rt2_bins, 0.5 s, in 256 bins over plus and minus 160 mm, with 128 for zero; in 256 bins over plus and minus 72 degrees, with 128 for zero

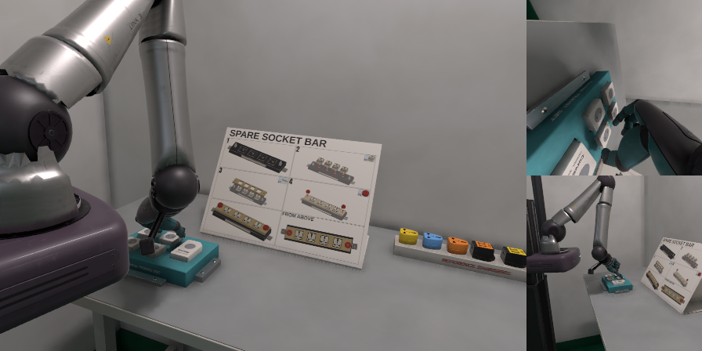R 371 140 62, 66 20 -73, -30 95 -2, 28, tips 15 17 124, 15 77 125, 7 43 73, -10 41 62, -22 40 57. Base. Camera -75 -465 412, 76 59 -28, 62 -78 5

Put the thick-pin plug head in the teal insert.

0 123 116 202 124 148 128 180 128 128 128 128 128 128 128 128 128 128 128 131 128 127 129 128 128 128
